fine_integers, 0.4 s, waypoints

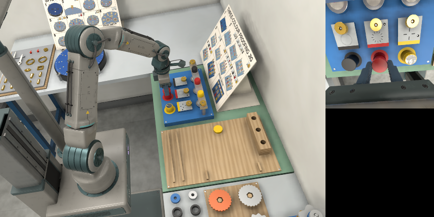R 371 378 68, 0 0 -100, 0 -100 0, 37. Base. Camera 400 -576 1037, -4 66 -75, 99 -10 -14
37110,37772,6835,31404,-3,-15,3675,0,0,0

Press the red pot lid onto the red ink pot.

37148,37744,5834,31408,4,-8,2675,2,4,3
